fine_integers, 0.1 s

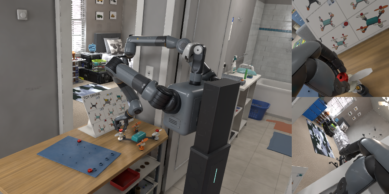R 685 -27 470, 24 -35 -90, 86 -36 37, 96, tips 17 -13 122, 29 106 123, 6 107 125, -18 107 121. L 483 146 87, 2 1 -100, -90 -44 -2, 18, tips 17 -28 124, 25 -62 124, 6 -62 124, -14 -43 56. Base. Camera -689 1024 828, 70 -64 -32, -65 -75 8
68473,-2721,47036,22778,14480,171,9600,1686,-1272,12193,2906,10599,12348,560,10703,12460,-1797,10682,12107,48280,14561,8703,-26520,16524,-243,1752,1724,-2824,12398,2489,-6226,12449,560,-6225,12417,-1356,-4287,5625,0,0,0

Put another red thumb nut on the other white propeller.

68520,-2648,46992,22769,14476,165,9600,1682,-1267,12195,2905,10594,12351,560,10697,12462,-1797,10676,12109,48236,14766,8587,-22070,22017,-91,245,1771,-3869,12163,2494,-5688,12297,560,-5950,12256,-1346,-4291,5617,0,0,4
